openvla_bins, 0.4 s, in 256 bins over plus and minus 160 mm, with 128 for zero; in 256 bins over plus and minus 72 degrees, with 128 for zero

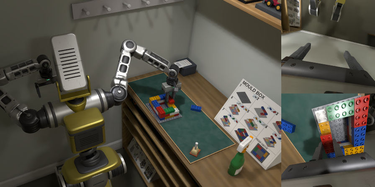R 183 32 1782, -3 78 62, -91 23 -33, 31. L -518 -6 1644, -3 78 63, -89 27 -38, 110. Base. Camera 1216, 3 -78 -63

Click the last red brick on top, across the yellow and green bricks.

126 139 135 128 128 128 48 128 128 128 128 128 128 255 128 128 128
